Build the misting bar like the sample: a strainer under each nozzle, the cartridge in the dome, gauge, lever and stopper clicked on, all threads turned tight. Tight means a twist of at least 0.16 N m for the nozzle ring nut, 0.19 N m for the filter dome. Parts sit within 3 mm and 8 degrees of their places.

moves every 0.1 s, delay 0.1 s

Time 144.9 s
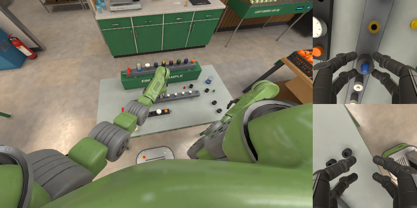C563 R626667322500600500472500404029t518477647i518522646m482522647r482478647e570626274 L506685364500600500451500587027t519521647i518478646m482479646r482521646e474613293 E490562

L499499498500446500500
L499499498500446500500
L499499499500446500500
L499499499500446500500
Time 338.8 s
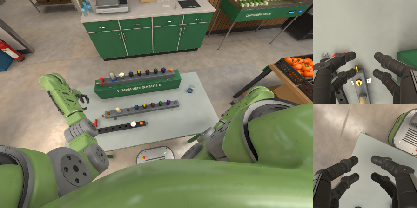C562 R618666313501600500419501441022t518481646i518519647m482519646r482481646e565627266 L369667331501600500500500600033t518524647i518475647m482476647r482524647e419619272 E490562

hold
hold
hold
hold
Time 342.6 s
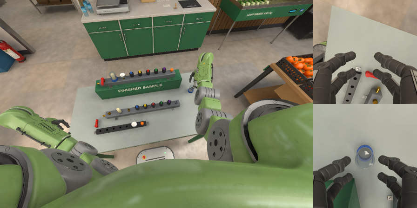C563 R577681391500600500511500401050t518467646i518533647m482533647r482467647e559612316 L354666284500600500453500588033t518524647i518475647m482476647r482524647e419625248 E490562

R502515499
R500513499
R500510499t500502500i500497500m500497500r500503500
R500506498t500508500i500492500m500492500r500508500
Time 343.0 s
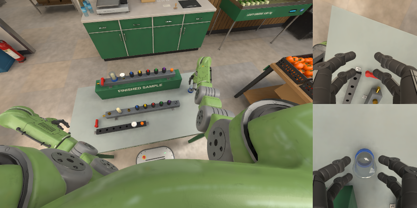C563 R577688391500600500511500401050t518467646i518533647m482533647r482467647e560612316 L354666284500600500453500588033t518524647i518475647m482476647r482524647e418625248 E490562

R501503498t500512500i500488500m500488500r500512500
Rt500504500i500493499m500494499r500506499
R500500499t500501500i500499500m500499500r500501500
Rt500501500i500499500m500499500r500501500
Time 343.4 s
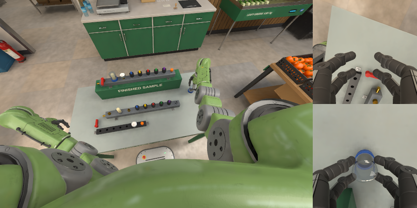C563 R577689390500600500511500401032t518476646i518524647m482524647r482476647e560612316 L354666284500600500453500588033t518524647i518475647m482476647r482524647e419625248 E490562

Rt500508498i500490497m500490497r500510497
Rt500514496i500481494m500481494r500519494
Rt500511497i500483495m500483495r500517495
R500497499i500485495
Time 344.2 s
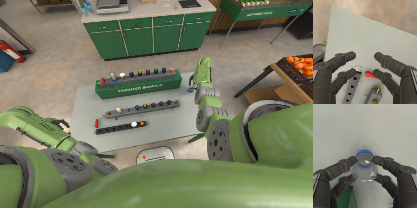C563 R577686390501600500511500401027t519478646i518521646m482522646r482477646e559612316 L354666284500600500453500588033t518524647i518475647m482476647r482524647e419625248 E490562

R480458491500483500500t500512496i500483494m500483494r500518494
R469460487499478500500t500514495i500481493m500481493r500520493
R461466484499477500500t500515494i500479492m500479492r500522491
R455473482499477500500
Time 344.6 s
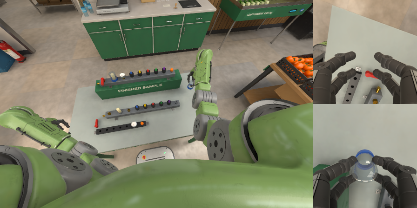C563 R569669387501600501535500406027t519479646i518521646m482522646r482478646e555613311 L354666284500600500453500588033t518524647i518475647m482476647r482524647e418625248 E490562

R452481480499476500500i500478492r500522492
R450486480499476500500m500478492
R450490480499476501500
R449492480499476501500
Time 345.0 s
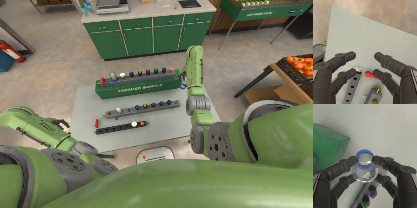C563 R549660379501600501565500424026t519479646i518521646m482522646r482478646e546614303 L354667284500600500453500588033t518524647i518475647m482476647r482524647e419625249 E490562

R449495479499476500500
R449497479499476500500
R449498479499477501500
R450499480500477501500
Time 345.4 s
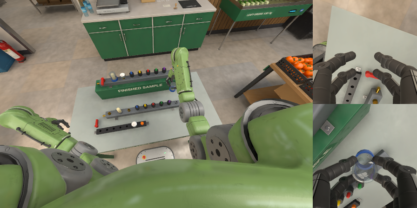C563 R526658370501600501588499452026t519479646i518521646m482522646r482478646e538614296 L354667284500600500453500588033t518524647i518475647m482476647r482524647e419625249 E490562

R450500480500477501500t499512496i500480493m500481493r500519493
R450499480499477501500t499514495i500478492m500478492r500522492
R450499479499476500500t499509497i501485495m501485495r501515495
R450500479500476500500t499511496i501483494m501483494r501517494
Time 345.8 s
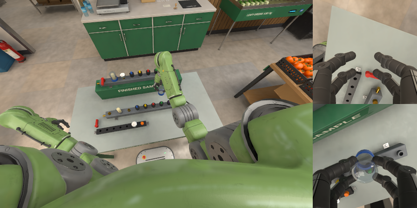C562 R501658361501600500600499490026t519479646i518521646m482522646r482478646e528614291 L354667285500600500453500588033t518524647i518475647m482476647r482524647e419625249 E490562

R450499480500477501500t499509497i501485495m501485495r501515495
R450499480500477501500
R450499480500477501500t500511496i501483494m501483494r501517494
R451499480500477501500t500513495i501481493m501481493r501520493
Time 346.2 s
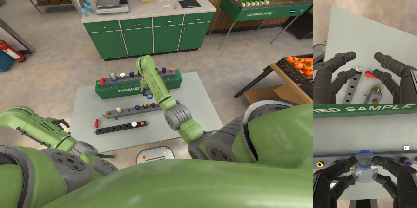C562 R478658352501600501597499526027t518478646i518521646m482522646r482478646e519612289 L354667285500600500453500588033t518524647i518475647m482476647r482524647e419625249 E490562

R451499479500477501500t500515495i501478492m501478492r501522492
R450499479500477501500
R450499480500477501500
R451499480500477501500i501479492r501522492
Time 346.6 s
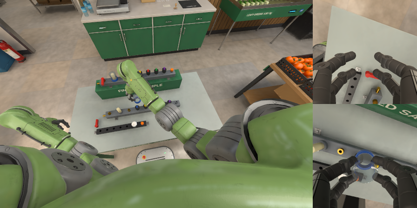C562 R459658344501600501584499554026t519479646i518521646m482522646r482478646e511610288 L354667285500600500453500588033t518524647i518475647m482476647r482524647e419625249 E490562

R451499480500477501500
R452498481500477501500
R458498483500478501500
R465499485500480501500
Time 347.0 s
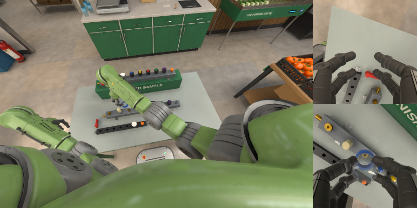C562 R434658334501600500556499583026t519479646i518521646m482522646r482478646e495603288 L354667285500600500453500588033t518524647i518475647m482476647r482524647e419625249 E490562

R476502490500486502500
R487504494500493502500
R496503497500498501500
Rt499509497i501486496m501486496r501514496
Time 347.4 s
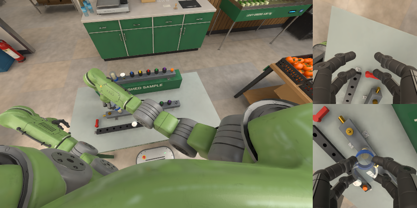C562 R425659330500600500541500591026t519479646i518521646m482522646r482478646e490601288 L354667285500600500453500588033t518524647i518475647m482476647r482524647e420625249 E490562

Ri501486496m501486496r501514496
Ri501486495m501486495r501515495
Ri501485495m501485495r501515495
hold
hold
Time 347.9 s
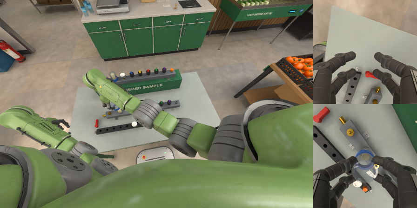C562 R424659330500600500541500591027t518479646i518522646m482522646r482478646e490601288 L354667285500600500453500588033t518524647i518475647m482476647r482524647e420625249 E490562

R503499499
hold
hold
hold
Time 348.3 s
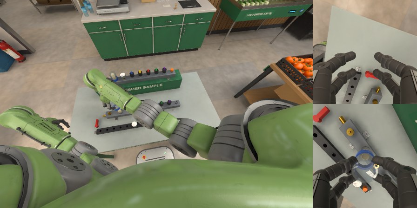C562 R425659330499600500541500591027t518479646i518522646m482522646r482478646e490601288 L354667285500600500453500588033t518524647i518475647m482476647r482524647e420625249 E490562

R503507500
R504516500
R503521500
R502521500500500500500
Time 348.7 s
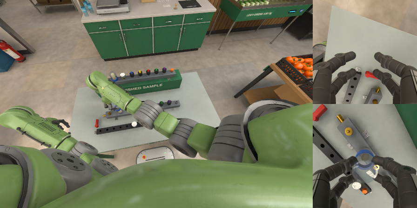C562 R426666331500600500541500591027t518479646i518522646m482522646r482478646e491604288 L354667285500600500453500588033t518524647i518475647m482476647r482524647e420625249 E490562

R501520499t500511496i501484494m501484494r501516494
R502518499t500512495i501482493m501481493r501519493
R502516499t500510496i501485495m501485495r501515495
R501513499i501485495m501485495r501515495
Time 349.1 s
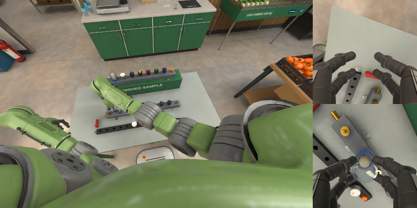C562 R426673331500600500541500591027t519479646i518521646m482522646r482478646e490606288 L354667285500600500453500588033t518524647i518475647m482476647r482524647e420625249 E490562

R501510499t499510497i501485495m501485495r501515495
R502507499i501485495m501485495r501515495
R502505499i501485495m501485495r501515495
R501503499
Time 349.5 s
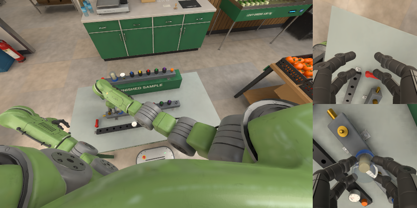C562 R426678331500600500541500591027t518478646i518521646m482522646r482478646e490607288 L354667285500600500453500588033t518524647i518475647m482476647r482524647e420625249 E490562

hold
Rt500512496i501483494m501483494r501518494
Rt500513495i501481493m501481493r501520493
Rt500515495i501479492m501478492r501522492
R501501499500504500500t500516494i501477491m501477491r501524491
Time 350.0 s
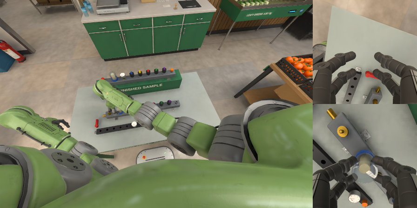C562 R425678331500600500541500591026t519479646i518521646m482522646r482478646e490607288 L354667285500600500453500588033t518524647i518475647m482476647r482524647e419625249 E490562

R502501499500524500500t499517493i501475490m501475490r501526490
R502501499500546500500i501475490m501475490r501525490
R501501499500556500500i501476490m501475490r501524490
R502501499500558500500
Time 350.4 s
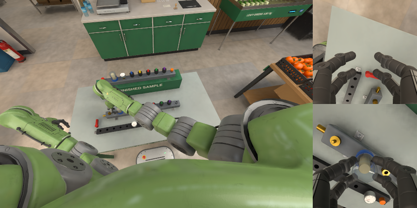C562 R425678331500600500583500555026t518479646i518521646m482522646r482478646e490609288 L354667285500600500453500588033t518524647i518475647m482476647r482524647e419625249 E490562

R502501499500559500500
R502501499500559500500i501475490m501475490r501525490
R502501499500559500500i501475490m501474490r501525490
R502501499500559500500
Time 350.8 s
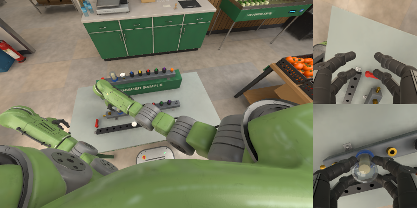C562 R425678331500600500598500481026t518479646i518521646m482522646r482478646e490610288 L354667285500600500453500588033t518524647i518475647m482476647r482524647e419625249 E490562

R502501499500558500500
R501501499500558500500
R501501499500559500500
R501500499500559500500
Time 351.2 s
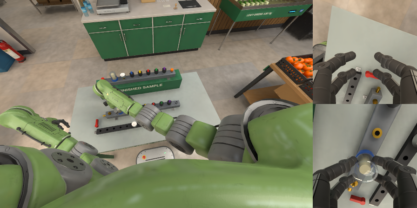C562 R425678331500600500549500413026t518479646i518521646m482522646r482478646e490612288 L354667285500600500453500588033t518524647i518475647m482476647r482524647e419625249 E490562

R501501499500558500500
R501501499500558500500
R501500499500559500500
R501500499500559500500
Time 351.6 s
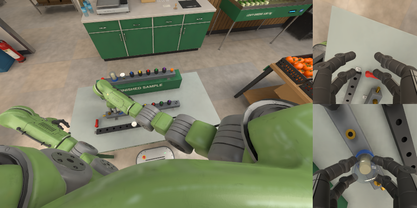C562 R425678331500600500464500407026t518479646i518521646m482522646r482478646e490613288 L354667285500600500453500588033t518524647i518475647m482476647r482524647e419625249 E490562

R501500499500558500500
R501500499500558500500
R501500500500559500500
R501500500500559500500
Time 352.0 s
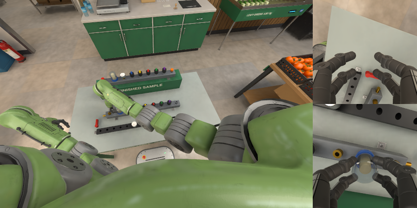C562 R425678331500600500405500468026t518479646i518521646m482522646r482478646e490614288 L354667285500600500453500588033t518524647i518475647m482476647r482524647e419625249 E490562

R501500500500559500500
R501500500500558500500
R502500500500558500500i501475490m501474490r501525490
R502500500501554500500t500513495i501481493m501480493r501519493
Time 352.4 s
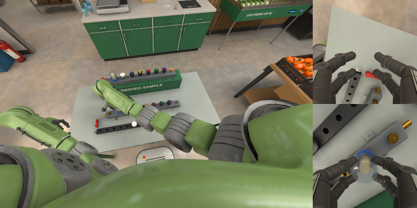C562 R425679331500600499422500562026t518479646i518521646m482522646r482478646e490614288 L354667285500600500453500588033t518524647i518475647m482476647r482524647e419625249 E490562

R502500499501535500500t500504499i500493498m500493498r500507498
R502500499500514500500t500499500i500501500m500501500r500499500
Rt500499500i500501500m500501500r500499500
Rt500498500i500502500m500501500r500499500
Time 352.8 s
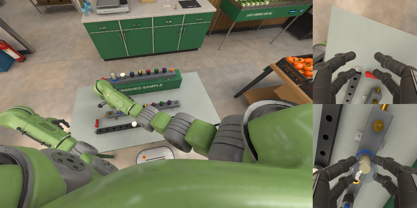C562 R426679331500600500445500584031t519477646i518523646m482524646r482476646e490615288 L354667285500600500453500588033t518524647i518475647m482476647r482524647e420625249 E490562

Rt500498500i500502500m500502500r500498500
Rt500495500i500505500m500505500r500496500
Rt499494500i500506500m500506500r500494500
Rt500496500i500506500m500504500r500496500
R501499499500498501500i500503500
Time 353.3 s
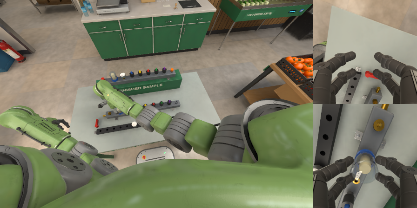C562 R426679331500600500445500584042t518471646i518529646m482529646r482471646e491615288 L354667285500600500453500588033t518524647i518475647m482476647r482524647e420625249 E490562

R501499499500480501500
R501499499500458500500t500500501
R501499499500448500500r500500501
R501499499500446500500
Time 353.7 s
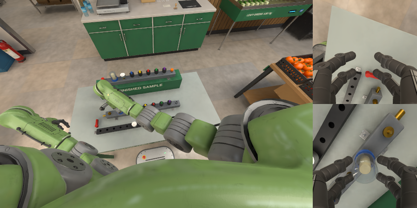C562 R426679331500600500416500554043t519471646i518530646m482529646r482471646e491615288 L354667285500600500453500588033t518524647i518475647m482476647r482524647e419625249 E490562

R502499500500446500500
R502499499500446500500
R502499499500446500500
R501499499500445500500
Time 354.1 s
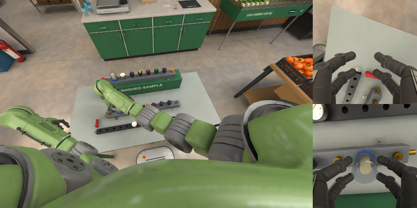C562 R426679331500600499403500475043t519471647i518530646m482529646r482471647e490614288 L354667285500600500453500588033t518524647i518475647m482476647r482524647e420625249 E490562

R501499499500445500500
R501499499500446500500
R502499499500446500500
R501499499500446501500
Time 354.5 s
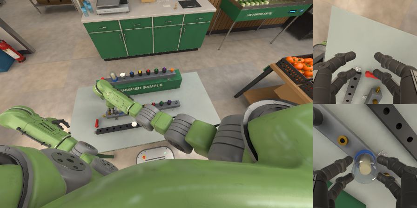C562 R426679331501600499452500412043t519471647i518530646m482529646r482471647e490613288 L354667285500600500453500588033t518524647i518475647m482476647r482524647e420625249 E490562

R502499499500446501500
R502499499501446500500
R501499499501446500500
R501499499500446500500
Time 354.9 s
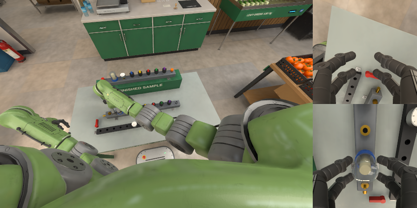C562 R425679331500600500541500409043t519471647i518530646m482529646r482471647e490612288 L354667285500600500453500588033t518524647i518475647m482476647r482524647e419625249 E490562

R502499499500446500500
R502499499500446500500
R501499499500446500500
R501499499500445500500
